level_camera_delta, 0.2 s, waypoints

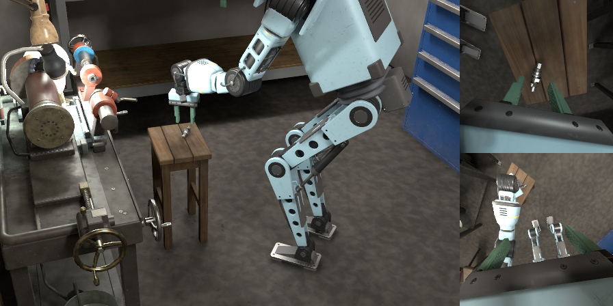R 20 616 2016, 1 100 -1, 42 0 91, 110. L -144 1090 1991, 2 100 0, -98 2 19, 48. Camera 1615, 1 53 85, 100 -3 0

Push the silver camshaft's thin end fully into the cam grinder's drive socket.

R500505500501500501500 L498504501500499501501
